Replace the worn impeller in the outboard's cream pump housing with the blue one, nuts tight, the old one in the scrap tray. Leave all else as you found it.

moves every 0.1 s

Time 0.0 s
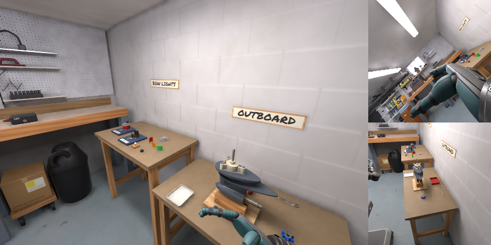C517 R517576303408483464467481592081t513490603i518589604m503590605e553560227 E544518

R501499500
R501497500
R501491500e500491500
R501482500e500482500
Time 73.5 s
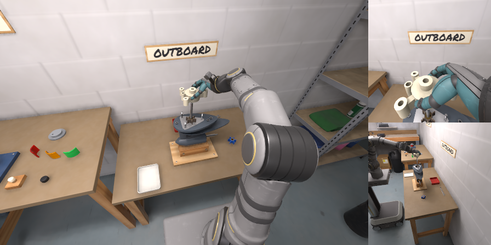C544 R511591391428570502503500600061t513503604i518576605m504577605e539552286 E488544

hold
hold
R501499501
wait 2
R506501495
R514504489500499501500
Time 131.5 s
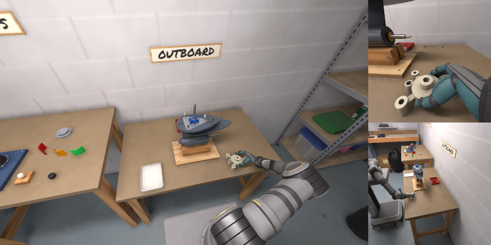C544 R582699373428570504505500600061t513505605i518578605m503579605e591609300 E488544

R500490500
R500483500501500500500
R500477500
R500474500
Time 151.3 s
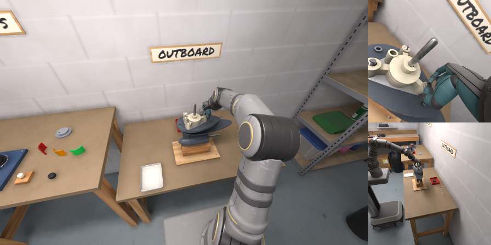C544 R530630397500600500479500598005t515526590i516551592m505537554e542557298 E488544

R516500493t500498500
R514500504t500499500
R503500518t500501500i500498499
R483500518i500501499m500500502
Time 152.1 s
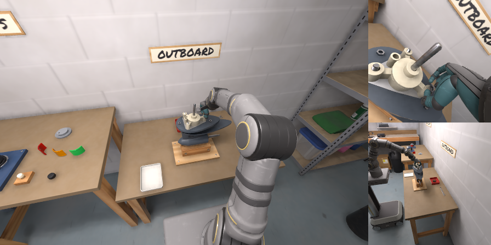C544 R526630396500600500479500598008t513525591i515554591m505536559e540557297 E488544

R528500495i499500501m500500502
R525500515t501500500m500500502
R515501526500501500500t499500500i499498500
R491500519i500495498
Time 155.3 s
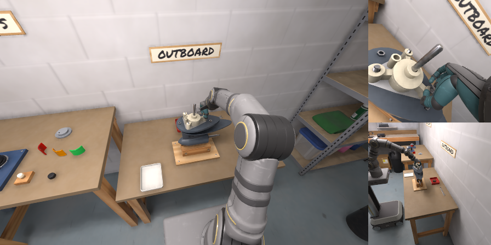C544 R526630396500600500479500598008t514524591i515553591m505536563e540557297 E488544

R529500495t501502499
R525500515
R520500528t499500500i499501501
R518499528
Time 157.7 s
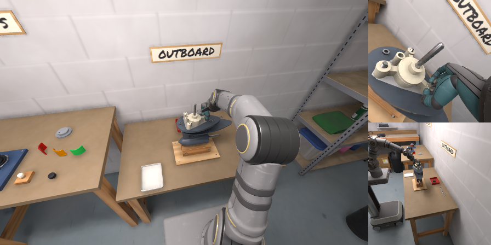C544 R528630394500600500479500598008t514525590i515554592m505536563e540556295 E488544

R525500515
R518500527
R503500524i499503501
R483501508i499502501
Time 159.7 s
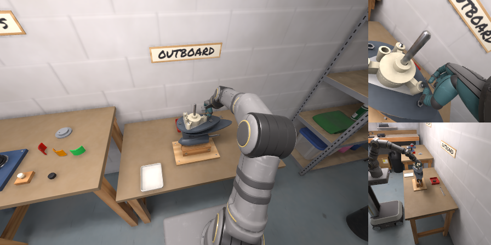C544 R530630400500600500479500598008t514524591i515553591m505536563e541559300 E488544

R475500486
R486499474
R505500478
R526500495t504501500
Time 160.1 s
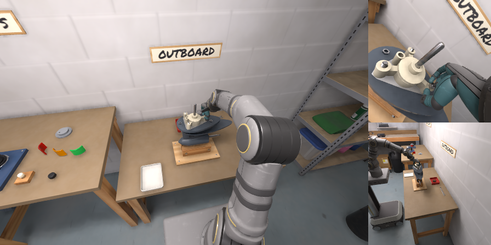C544 R528630394500600500479500598008t514525590i515555592m505536563e541556296 E488544

R524501515i500499500
R518500527
R503499523
R478500506t499500500
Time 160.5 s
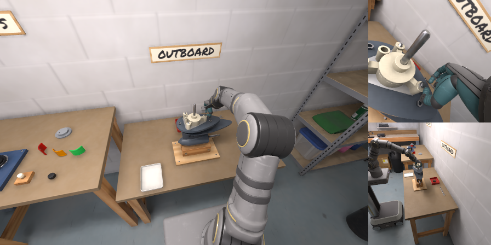C544 R530630400500600500479500598007t514525591i515553592m505536563e541559300 E488544

R474499485
R486500474t504501500
R506500479t509501499
R527500495t504501499
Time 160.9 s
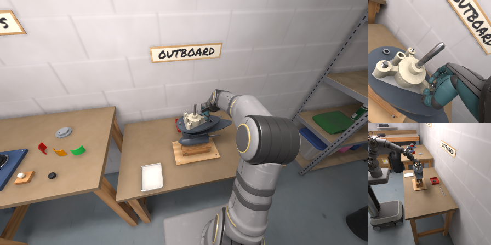C544 R528630394499600500479500598007t514525591i515554592m505536563e540556296 E488544

R525500515
R520500527
R518500527t499500500i498503500
hold
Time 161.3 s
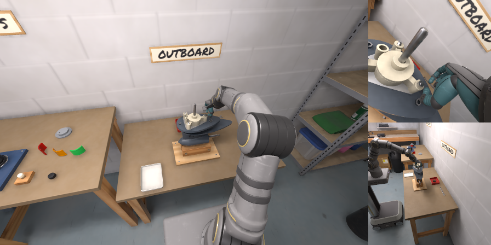C544 R533630400500600500479500598007t515525590i515554592m505536563e542559300 E488544

Ri500501500
hold
hold
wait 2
R499499500
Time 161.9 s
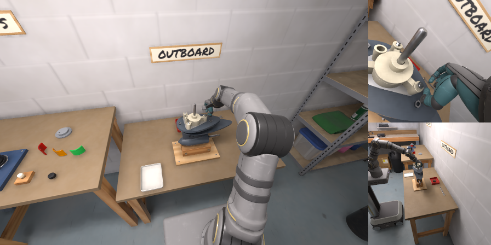C544 R533630401500600500479500598007t514525590i515554592m505536563e542559301 E488544

hold
hold
hold
R485500498
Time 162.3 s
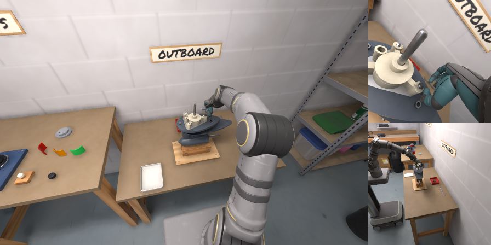C544 R532630401500600500479500598007t514525590i515554592m505536563e542559301 E488544

R473500493
R476500482
R487500473t507500501
R506501477t510499501
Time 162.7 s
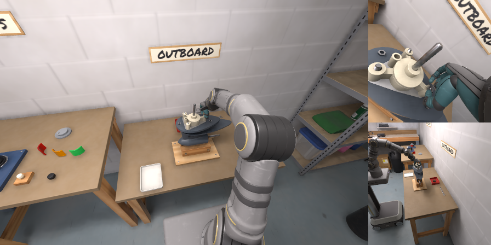C544 R526630395500600500479500598008t512525591i515554592m505536563e539557297 E488544

R525500494500500499500t509500500
R525500515t502500500
R517500527i499499500
R501500522t499500500i499498500
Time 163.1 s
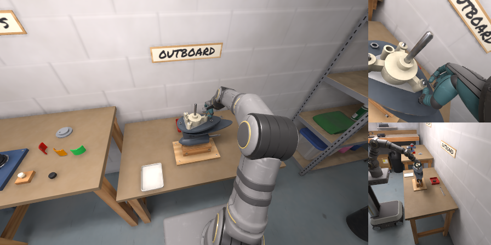C544 R533630399500600500479500598008t516525591i515555592m505536563e541558299 E488544

R474500506t499500500
R474500485i500499500
R486500473
R506500478t509501500
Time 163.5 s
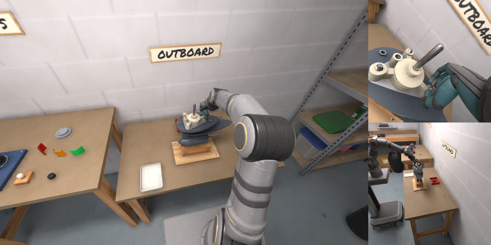C544 R526630395500600500478500598008t513524591i515553592m505536563e539557297 E488544

R527500494t505501500
R525500515t502501500
R518500527t501500500
R503500524t499500500
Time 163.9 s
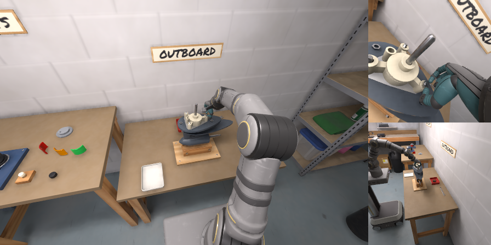C544 R532630400500600500479500598007t515525591i515553592m505536563e541559300 E488544

R478501507
R474499485
R486499473t505501500
R505500477
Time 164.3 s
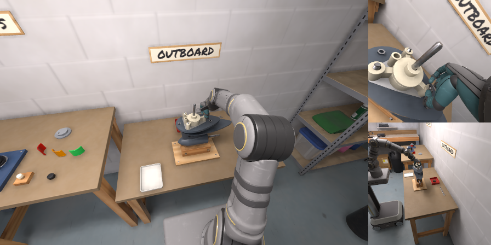C544 R526630395500600500478500598007t512525591i515553592m505536563e539557297 E488544

R524499493t508500500
R525501515t502500500
R520501527
R518500526t499500500
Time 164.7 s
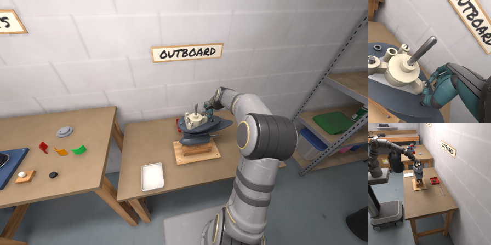C544 R533630399501600500478500598007t516525591i515553592m505536563e542558299 E488544

Ri498501500
R498500504i499501500
hold
R500500501
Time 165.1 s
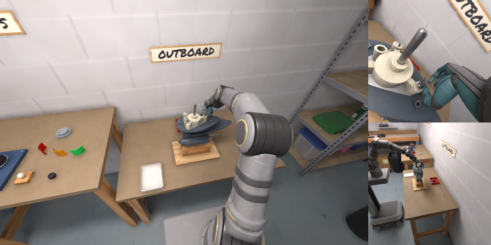C544 R533630401500600500479500598007t515525591i515554592m505536563e542559301 E488544

hold
hold
R500500497500493500500t500497500i500502500
R499500494500485500500
R497499491500473500500t499498500i500502500
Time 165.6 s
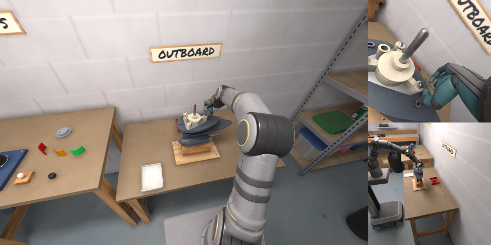C544 R533630400500600500472500596010t515523591i515555592m505536563e543559301 E488544

R494499491500465501500
R492499493500459501500
R492499495500457501500
R494499497500456501500
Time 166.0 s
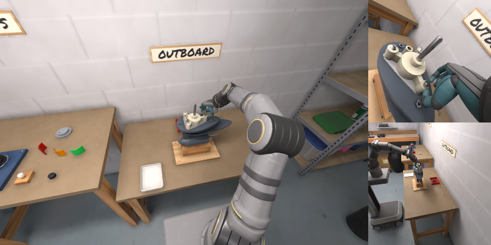C544 R530630397500600500433500574011t514523591i515556592m505536563e551563305 E488544

R497500499500457500500
R500501500500462500500
R501501501500470500500
R500500500500482500500
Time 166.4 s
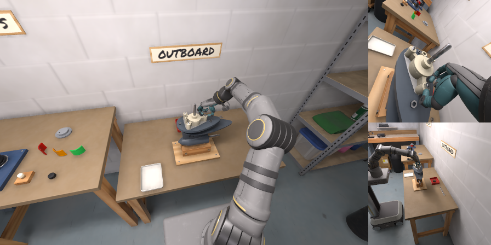C544 R529630397500600500407500536011t514523591i515556592m505536563e556573313 E488544

R500500500
hold
hold
hold
Rt500505500i500495500
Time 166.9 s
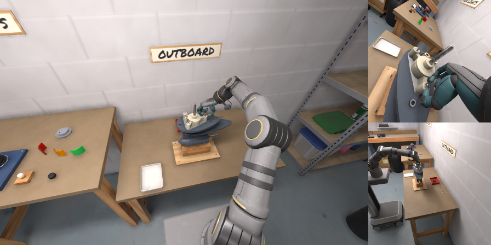C544 R529630397500600500404500529011t514523591i515556592m505536563e556575315 E488544

hold
R499500500i501495500
R499500500500502501500i501495500
R500500500500508501500i501495500
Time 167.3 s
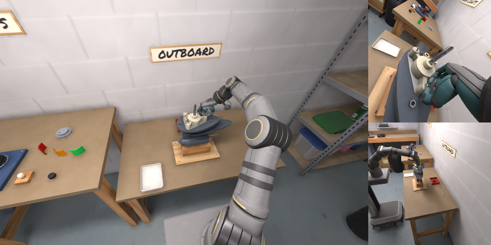C544 R529630397500600500405500530004t514527591i515550592m505536563e556575315 E488544

R501500500500515500500t500497500i500499500
R501500500500521500500t501507495i501491494m500500499
R501500499500523500500t503517489i504483487m500500497
R502499500500523500500t504523484i506478481
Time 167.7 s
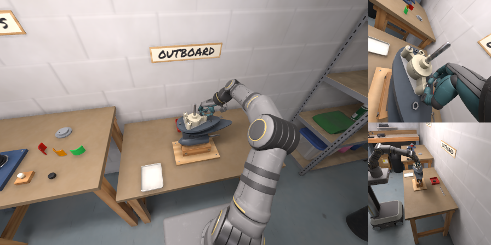C544 R529630397500600500414500552003t513527590i515550592m505536561e555569310 E488544

R502499499500523500500m500500497
R502499500500523500500t505524484i506476481m500500497
R502499500500524500500
R502499500500524500500m500500497
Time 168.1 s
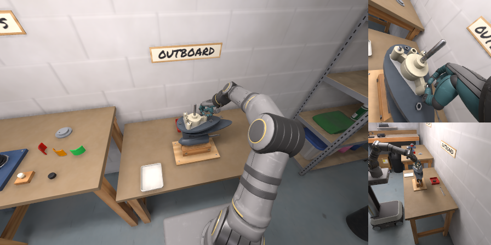C544 R529630397500600500432500573003t512528591i515550592m506537558e552564305 E488544

R502500499500524500500t507524483i506476480
R501500499501524500500
R501501499500523500500t508524482m500500498
R501501499500523500500
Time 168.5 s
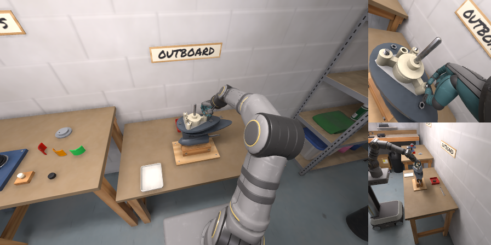C544 R529630397500600500458500591002t511528591i515549592m506537555e545559300 E488544

R500501498500522500500
R500500498500516500500m500501498
hold
hold
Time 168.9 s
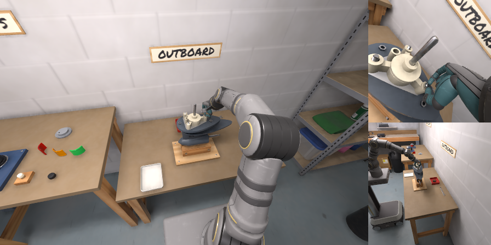C544 R530630397499600500471499596002t511529591i515549592m506537553e542558298 E488544

hold
hold
R500499500
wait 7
Rt506518489i504483488
Rt502506497i501494497
R500500500t500499500i500501500
Rt500498500
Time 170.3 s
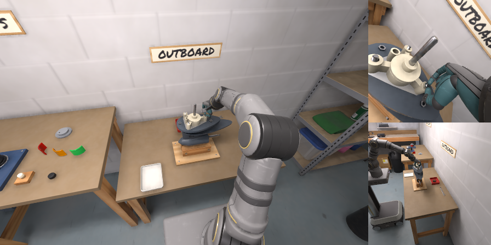C544 R530630397500600500471500596003t511528591i515549592m506538553e542558299 E488544

Rt500497500i500503500
Rt500497500
Rt501494500i499507500m500500502
Rt502494500i499507500m500500505
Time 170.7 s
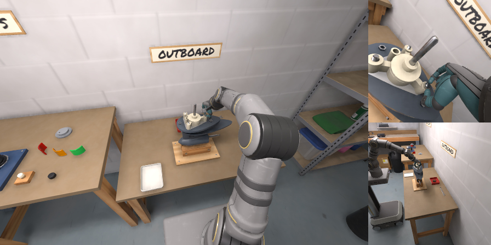C544 R530630397500600500471500596010t512523591i515554592m506537554e542558299 E488544

Rt502496500m500498506
Rm500499506
R500499500t501500500m500500505
R499497499
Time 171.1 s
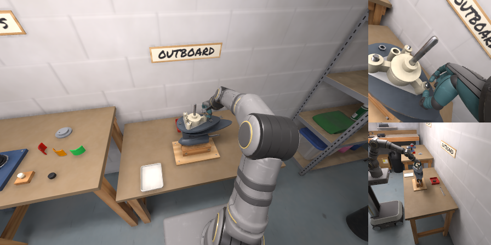C544 R530630397500600500471500596014t514521591i514558592m506536561e542558299 E488544

R499494499
R502491499500501500500i500500499
R507491500500503500500
R516499499500506500500
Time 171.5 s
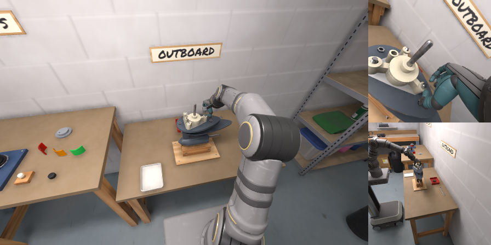C544 R531627397500600500473499596014t514521591i514558591m506537562e542557298 E488544

R521509497499507499500
R519516495499506499500
R513517494
R506512496
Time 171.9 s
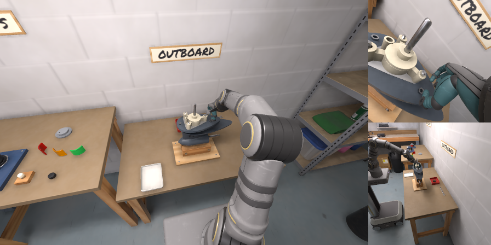C544 R537632395500600500479500598014t514521591i514558591m506537562e543557297 E488544

hold
hold
R500500500
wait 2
R501502500500499500500
R501505500
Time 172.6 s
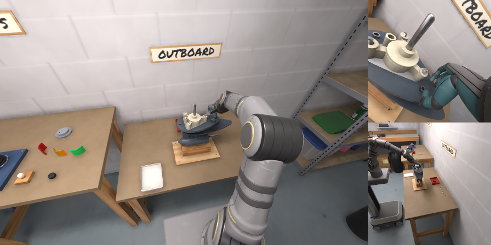C544 R537633395501600500479500598014t514521591i514558591m506537562e543557297 E488544

R502509500501498501500
R502513500501498501500
R501513500
R500512500
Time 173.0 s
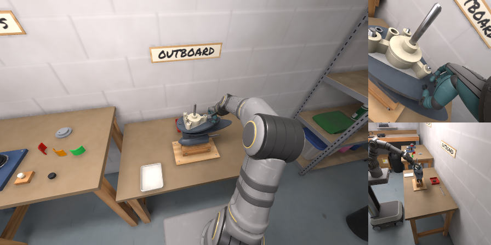C544 R537637395500600501477499597014t514521591i514558591m506537562e544558298 E488544

R500509500
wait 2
R500501501
hold
Ri500500501
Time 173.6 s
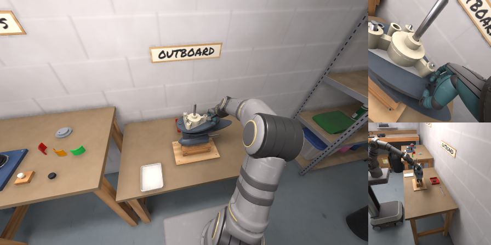C544 R537639395500600501476499597013t514521590i514557591m506537562e545559299 E488544

Rt501500500
Rt501503500i500498501
Rt501505500i501496500
Ri500495500
Ri500495500
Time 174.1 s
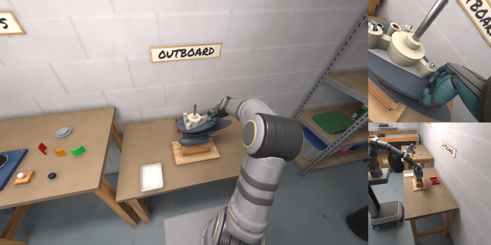C544 R537639395500600501476499597007t515525590i515553591m506537562e545559299 E488544

Rt500502500i500496501
Ri501496501
Rt500502500i501496500
Rt500499500i500499500
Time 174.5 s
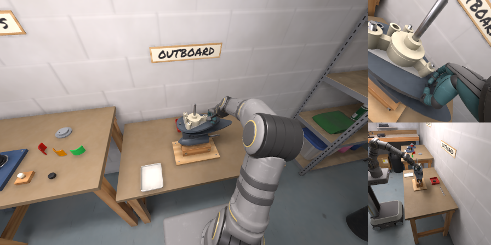C544 R537639395500600501476499597004t515526591i516549591m506537562e545559299 E488544

Rt500501499i500499499
Rt500502499i500498499m500500497
hold
Rt500503499i500497499
R501500500i500496499m500500497
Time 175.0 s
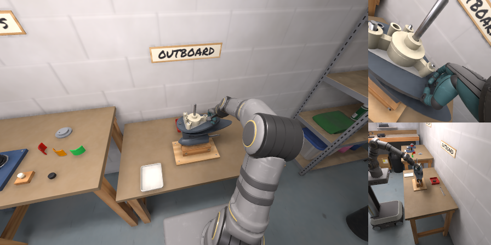C544 R537640395500600501476499597004t515527590i515549591m506537559e545559299 E488544

R501499500t501504499
R500497500m500500497
R500494499
R499490498m500500498
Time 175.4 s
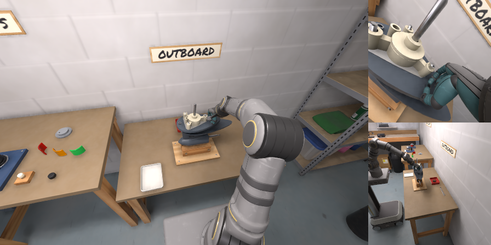C544 R537639395500600500476499597003t515527590i515549591m506537556e545558299 E488544

R496485491500499500500
R491481484500498500500
R484479477500495500500
R478479474500491500500
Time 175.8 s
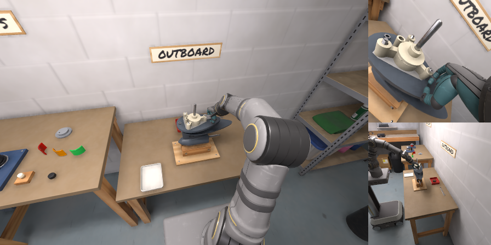C544 R535633390500600501474499597003t515527590i515549592m506537555e543555293 E488544

R472483475499487500500
R468486477499483500500
R468489481499480500500
R469491484500479500500
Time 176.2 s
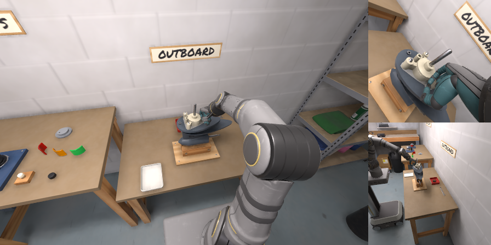C544 R525627382500600500457500590003t515527590i515549592m506537555e540552286 E488544

R472494491500479500500
R475497498500479501500
R478499503499479501500
R479500506499479501500
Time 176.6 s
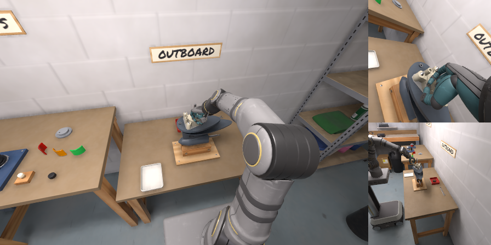C544 R515626380500600500435500576003t515527590i515549592m506537555e540553288 E488544

R480501506500479500500
R481501506500480500500
R485500505500484500500
R489500504500488500500
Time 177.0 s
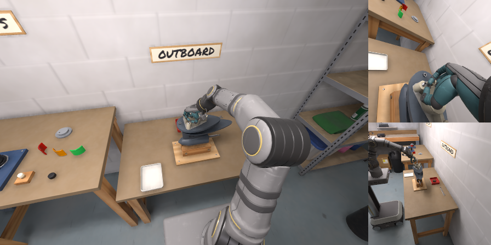C544 R509626381500600500419500559003t515527590i515549592m506537555e543556295 E488544

hold
R498500501
hold
hold
R500501501
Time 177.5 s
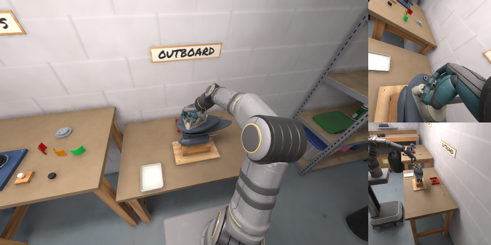C544 R507626382500600500416500554003t515527590i515549592m506537555e543557296 E488544

R499502501
R499504502
R499506501
R499507501
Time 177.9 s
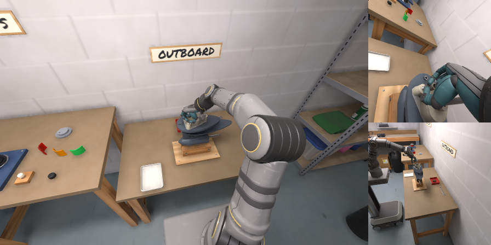C544 R507627382500600500416500554003t515527590i515549592m506537555e543557297 E488544

R499506501
R500505501
hold
R500502500
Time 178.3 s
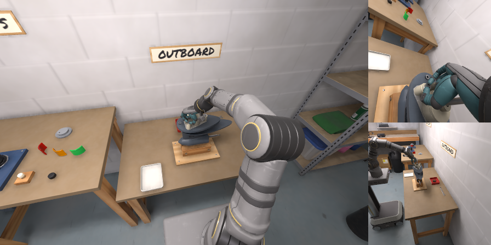C544 R506629382500600500416500554003t515527590i515548591m506537555e544558298 E488544

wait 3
R501501500t500502499i501498499
R502501499t500500501i500499500
Rt500499500i500501500
R503501500t500498500i500502500
R511501503t500497500i500502500
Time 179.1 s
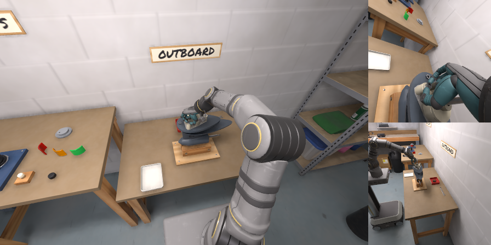C544 R507630382500600500416500554006t515525590i515551592m506537555e544557298 E488544

R517501507
R507500513t500499500i500500499
R490500514t500501500
R476499500i500501500m500500502
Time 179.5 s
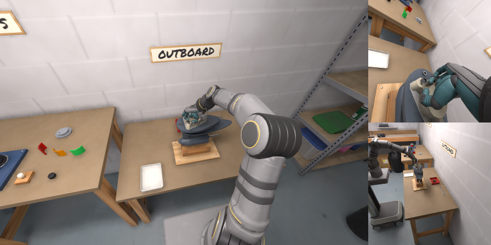C544 R507630386500600500416500554007t515524591i515552591m506537555e545559300 E488544

R475500483m500500504
R493499473t500501500m500500505
R508500473
R520500494t506503498m500500502
